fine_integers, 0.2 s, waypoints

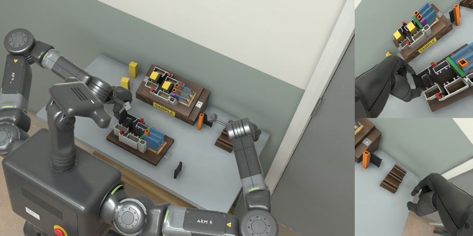R 510 -348 128, 0 0 -100, 100 -2 0, 8, tips 15 31 124, 16 63 125, 7 44 74, -10 40 66, -21 39 60. L 420 74 107, -2 0 -100, -100 2 2, 22, tips 14 -21 124, 15 -71 125, 7 -45 63, -10 -43 56, -22 -42 51. Base. Camera -345 -509 1277, 57 27 -78, 50 -86 7
51045,-34765,12842,22434,21968,-8,751,1492,3082,12423,1556,6288,12508,659,4378,7390,-978,4040,6627,-2150,3894,5976,42033,7388,10721,21956,-22312,-207,2191,1421,-2086,12416,1508,-7064,12487,661,-4491,6285,-994,-4256,5593,-2191,-4199,5082,0,0,0

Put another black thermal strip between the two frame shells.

51039,-34773,12846,22435,21970,-6,729,1556,3058,12420,1611,6220,12504,655,4391,7395,-980,4045,6631,-2130,3888,5978,42022,7377,10689,21946,-22318,-218,645,1611,-4676,11721,1857,-4602,11714,663,-4498,6286,-1043,-4209,5663,-2155,-4200,5069,-2,-1,-1
